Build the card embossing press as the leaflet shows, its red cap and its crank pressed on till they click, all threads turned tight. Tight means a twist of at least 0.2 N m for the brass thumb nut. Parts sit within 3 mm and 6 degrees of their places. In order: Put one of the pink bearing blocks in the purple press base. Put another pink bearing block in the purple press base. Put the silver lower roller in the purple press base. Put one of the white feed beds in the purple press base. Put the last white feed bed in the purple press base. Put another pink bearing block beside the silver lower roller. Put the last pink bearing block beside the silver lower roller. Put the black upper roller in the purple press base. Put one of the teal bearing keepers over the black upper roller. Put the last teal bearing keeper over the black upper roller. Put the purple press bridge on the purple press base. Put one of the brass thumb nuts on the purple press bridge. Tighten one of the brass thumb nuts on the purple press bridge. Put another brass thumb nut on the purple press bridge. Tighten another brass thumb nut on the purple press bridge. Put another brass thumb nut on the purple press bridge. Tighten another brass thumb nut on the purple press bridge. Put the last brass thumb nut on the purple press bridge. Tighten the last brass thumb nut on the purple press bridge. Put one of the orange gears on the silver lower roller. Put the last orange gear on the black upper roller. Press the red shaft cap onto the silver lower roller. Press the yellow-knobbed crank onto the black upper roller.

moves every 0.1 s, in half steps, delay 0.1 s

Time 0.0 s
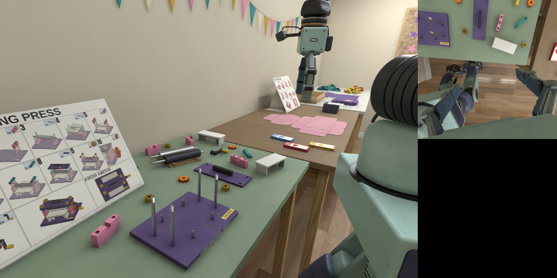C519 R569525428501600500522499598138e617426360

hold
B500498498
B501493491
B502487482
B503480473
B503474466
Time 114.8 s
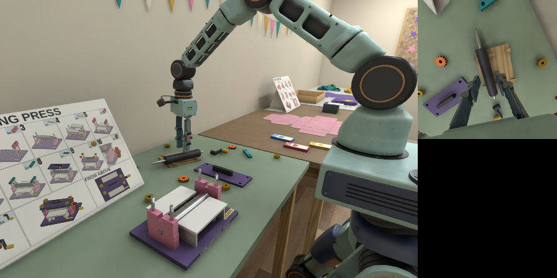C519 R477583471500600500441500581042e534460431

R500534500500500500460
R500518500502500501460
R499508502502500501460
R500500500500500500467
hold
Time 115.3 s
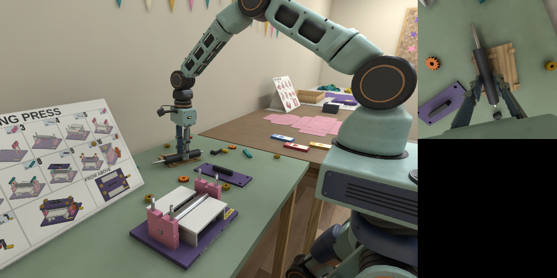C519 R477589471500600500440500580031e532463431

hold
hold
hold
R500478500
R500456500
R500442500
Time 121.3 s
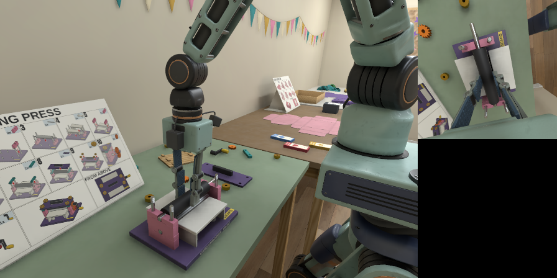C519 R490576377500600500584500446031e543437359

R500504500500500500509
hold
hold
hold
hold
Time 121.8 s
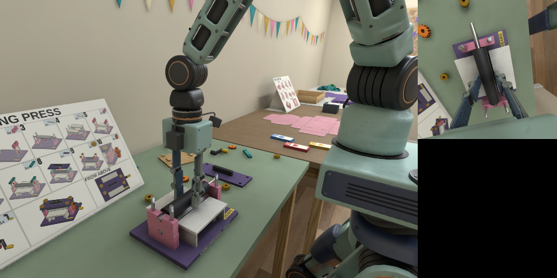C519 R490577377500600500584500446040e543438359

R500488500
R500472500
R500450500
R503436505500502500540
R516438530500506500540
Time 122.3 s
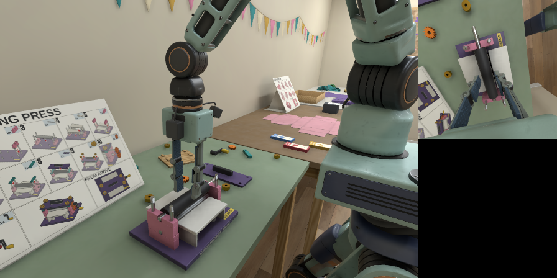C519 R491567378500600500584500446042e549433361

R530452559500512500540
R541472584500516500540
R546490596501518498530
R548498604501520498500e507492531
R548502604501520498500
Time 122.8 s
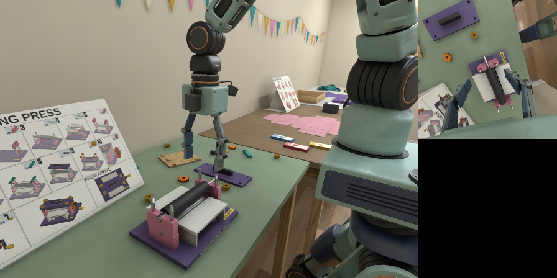C519 R500560397500600500576500435094e556427369

R546506602500518500500
R546510604502518501500
R546514604502520499500
R546516604502520499500
R544516603502520501500
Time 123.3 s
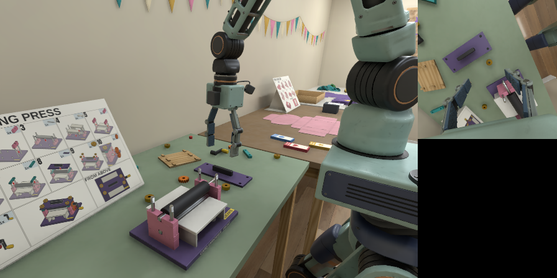C519 R513562424500600499563499423094e554427379

R543518605502520501500
R544520603501520498500
R544522601501520498500
R544522601502520501500
R544522603502520501500
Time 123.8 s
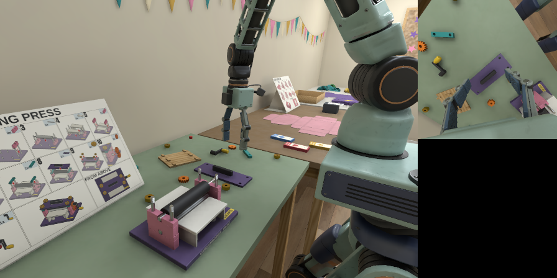C519 R526567452500600499548499412094e546432394

R544524601502518501500
R544524601502518501500
R544526601502520501500
R545528599502520499500
R541530590502518499500
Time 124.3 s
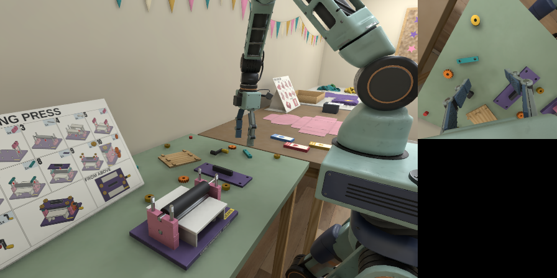C519 R538574479500600499531499405094e541442414

R534530575502516501500
R522524553502512501500
R512518531502506501500
R505510512
hold
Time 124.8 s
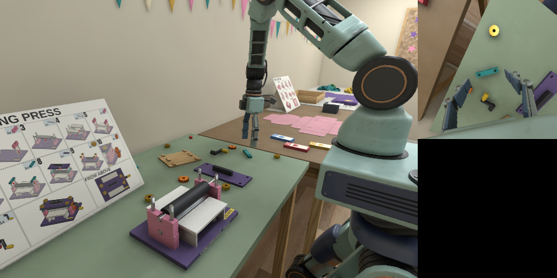C519 R545581494500600499521499402094e540452428

hold
R500498500
hold
hold
R498514499
R499528498
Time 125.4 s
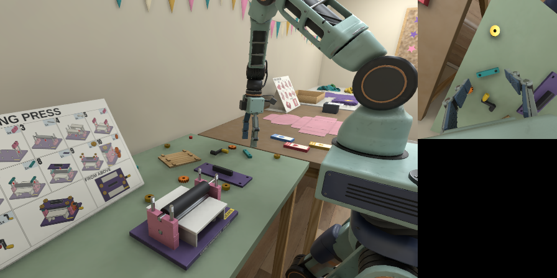C519 R545581494500600500521500402094e540452429

R499540498
R497544497
R496540499
R498534499500500500460
R502520501500500500460
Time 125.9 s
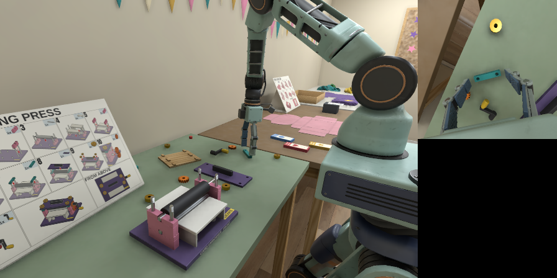C519 R544591494500600500521500402094e538457432

R502510501500500500460
R498502499500500500460
R498500499500500500460
R498500499500500500490
R500500500500500500490
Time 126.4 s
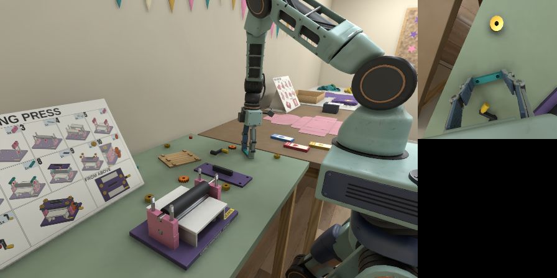C519 R544593494500600500521500402075e537459434

R500500500500500500490
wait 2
R500484500e497492491
R497468495500498500500e498480479
R488452471500492500500e502462461
R478450441500486500500e504450440
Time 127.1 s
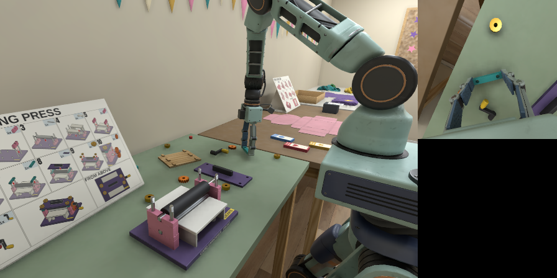C519 R544589493500600500522500402075e537457432

R468452419500482500500
R462460405498478499500
R458466399499476498500
R456468399498476499500
R458470399498478499500
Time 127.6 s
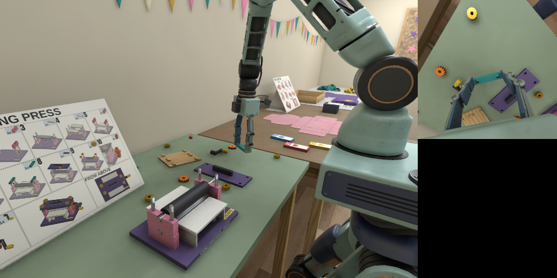C519 R534577469500600501541501409075e539443413

R461470400498478499500
R458470399498476499500
R458472399498476499500
R458474399498478499500
R458472397498478499500
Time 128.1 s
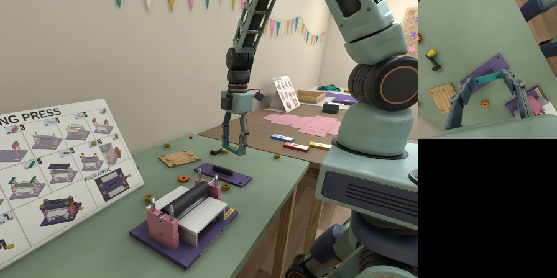C519 R522569443500600500559500419075e546432393

R458472397498476499500
R458476399498476499500
R458478397498478499500e527486452
R458478397499478502500e526490456
R458480399499478502500
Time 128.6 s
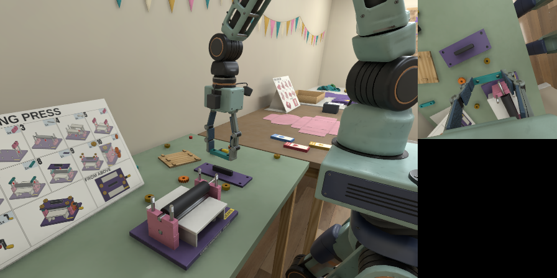C519 R510562415501600501575500434075e555427378

R462484407498478499500
R470492428498484499500
R481500452498490501500
R492502479
R497500495
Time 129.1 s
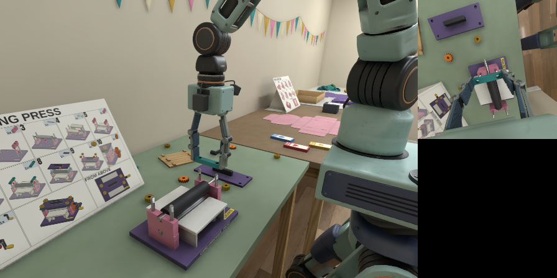C519 R502560396500600500584500446075e558426370

R498500499500498500500
R500500500
R500500500500500500500
hold
hold
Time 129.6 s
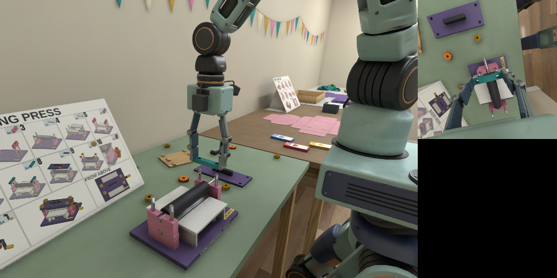C519 R502560395500600500584500446075e558426370

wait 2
R502504501
R502510501
R500516500501500498500
R499518502
R499520502
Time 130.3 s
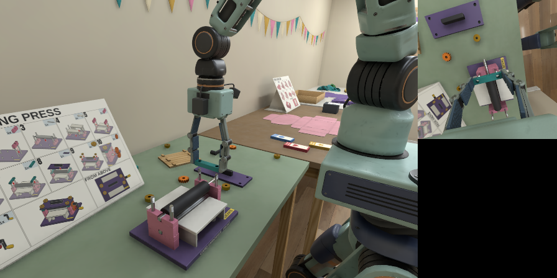C519 R502562396501600500584499446075e556427369

R500518500
R499512502
R498508506
hold
hold
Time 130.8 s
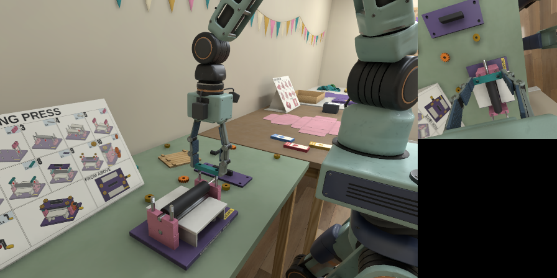C519 R502565396501600499584499446075e554428369

R499498502
R500488500
R499488498
R497496497
R497508497
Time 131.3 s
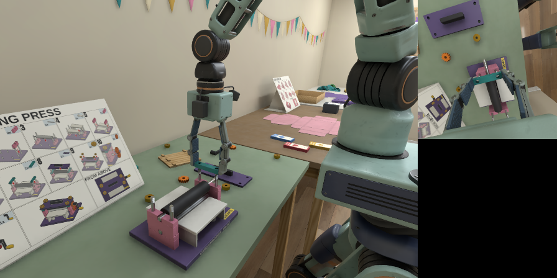C519 R502563396501600500584500446075e555428369

R501514498
R500510500
hold
hold
R500500500
R502492501
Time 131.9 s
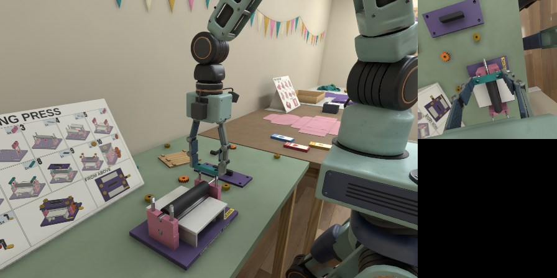C519 R502564395501600500584499446075e554429369

R503492503
R505498504
R503508503
R501514502
hold
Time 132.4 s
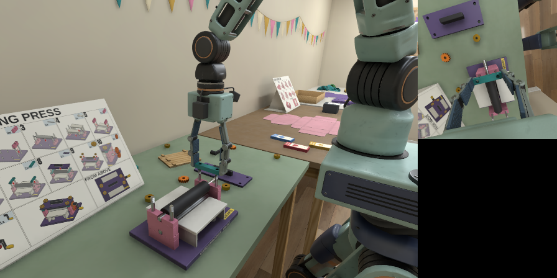C519 R503564396501600500584499446075e555428369

R500508500
hold
hold
R500500500
R500492500
R501492498
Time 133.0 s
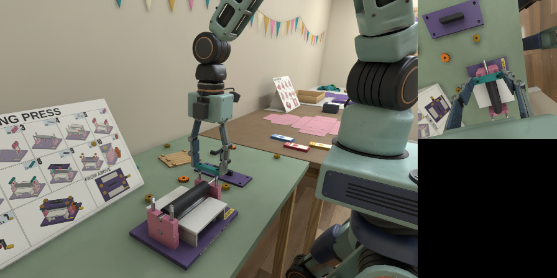C519 R503564396501600500584499446075e555428369

R501498496
R499508496
R499514498
R500510500
hold
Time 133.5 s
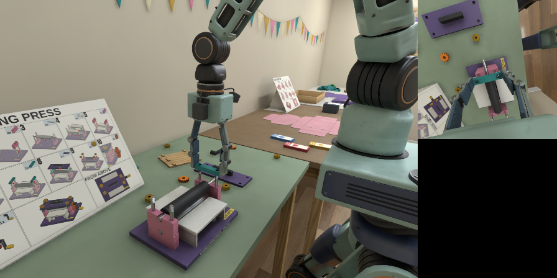C519 R502565395501600500584499446075e554428369

hold
R499500504
R498502506
hold
hold
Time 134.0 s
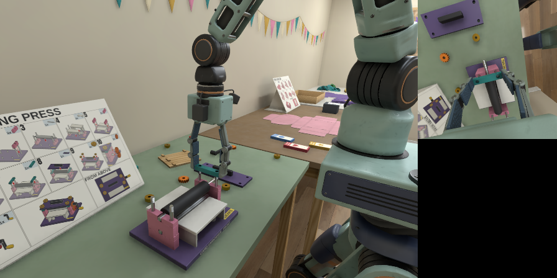C519 R502566396501600500584499446075e553429369

hold
R500506500
R501512498
R501514496
R501514496
R500512500
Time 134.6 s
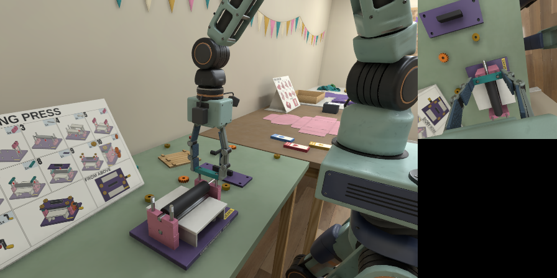C519 R502568395501600500584499446075e552430369

R500514500
R499524502
R499532502
R499532502
R498518499
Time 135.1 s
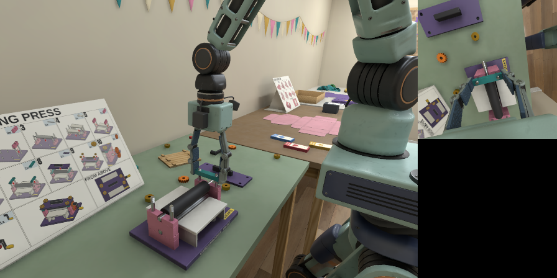C519 R502571395501600500584499446075e549431369

hold
hold
hold
R500504500
R500508500
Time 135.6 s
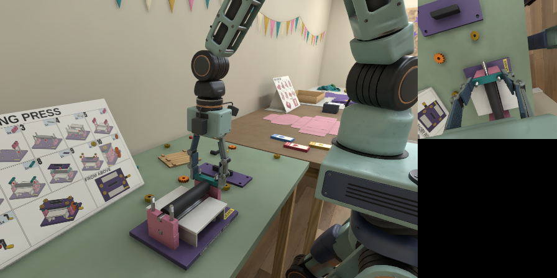C519 R502574395501600500584499446075e547432369

hold
hold
R500506500500500500514
hold
hold
hold
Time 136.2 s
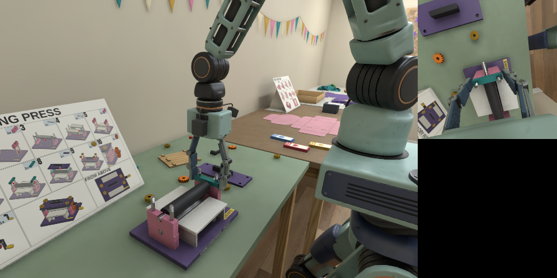C519 R502575395501600500584499446088e546433369

hold
hold
R500488500
R500472500
R500448500
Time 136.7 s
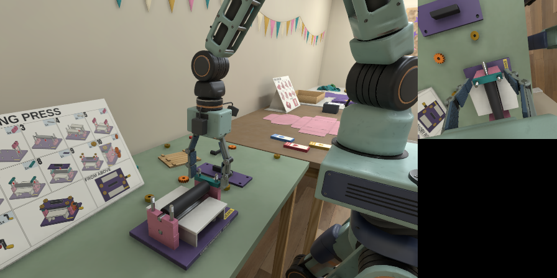C519 R502573395501600500584499446089e547432369

R496432505500500500505
R470438529495502503500
R437458554492504506500
R420480572490502505500
R416494575489502507500
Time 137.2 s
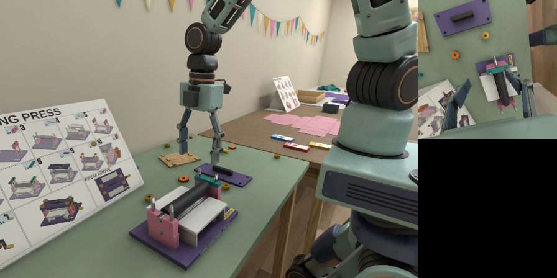C519 R493559403498600496583500445094e553428373

R415504574489502509500
R414514576489502509500e427548547
R415520572489502509500
R415524574486502510500
R419524574488504511500
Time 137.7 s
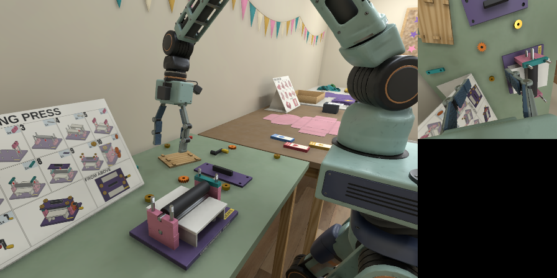C519 R471562423492599485582499444094e534440385

R416526577488504511500
R417528573490504512500
R417530573491504510500
R414532570493506508500
R414538568496506507500
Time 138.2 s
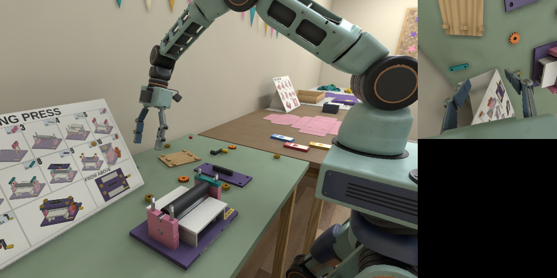C519 R449569444484596475581498441094e520461405

R422542558496506507500
R432542550496508505500
R452534535
R471524520501504504500
R484512510
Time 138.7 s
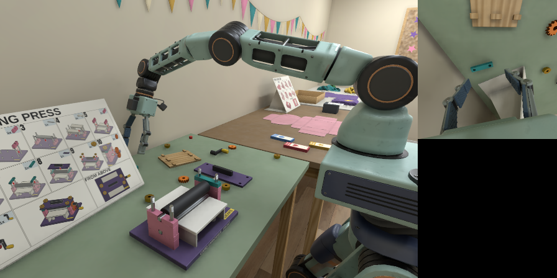C519 R433579457480594473578499438094e514490422

hold
hold
hold
hold
hold
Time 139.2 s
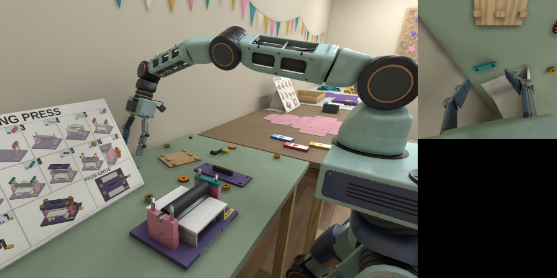C519 R431580457479594474577500437094e514493423

R498500499
hold
hold
hold
R498508501
R496516499
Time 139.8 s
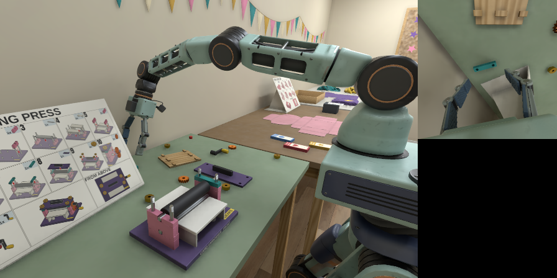C519 R431580457479594474577500437094e514493423

R494526498
R492530498
R496538499500498500500
R498540501
R498532501
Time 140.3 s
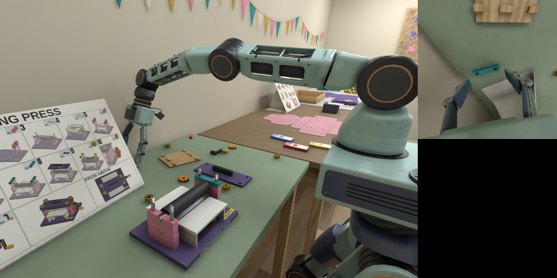C519 R430589457479594474578500438094e514502425

R500522500500500500460
R500512500500500500460
R500506500500500500460
R498502499500500500460
R498500499500500500490
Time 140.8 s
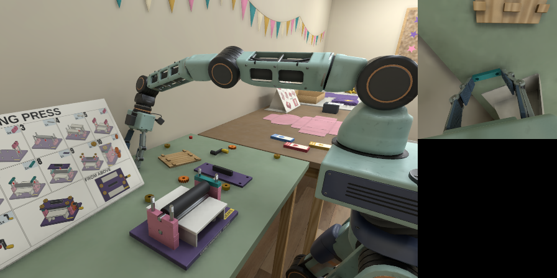C519 R430593457479594473578500438075e514505426

R500500500500500500490
R502500501500500500490
R500500500
hold
hold
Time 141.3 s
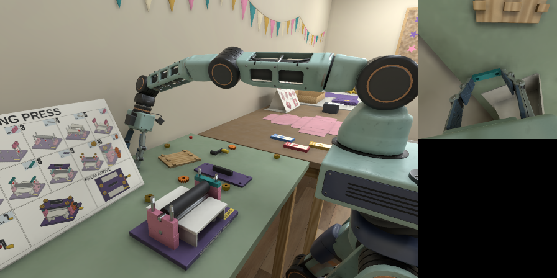C519 R430593457479594473578500438075e514505426

hold
hold
R500486500
R502468499
R516442490500498500500
R533426481500496500500e500386458
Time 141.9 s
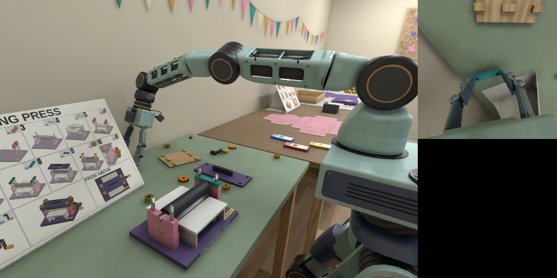C519 R430588457479594473578500438075e514502425

R552420468500492500500
R567426453501492498500
R573440439499492498500
R573454426499492498500
R572464415
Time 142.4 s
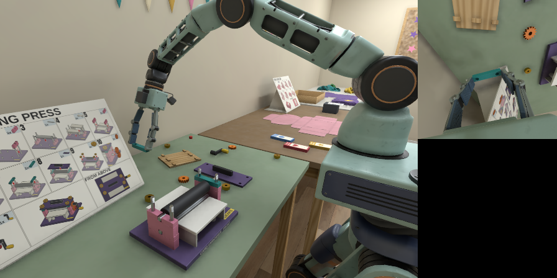C519 R446569445479594472582501443075e518468412

R567470412499496496500
R562476406e541428435
R559480403
R555482402501500498500
R551484396
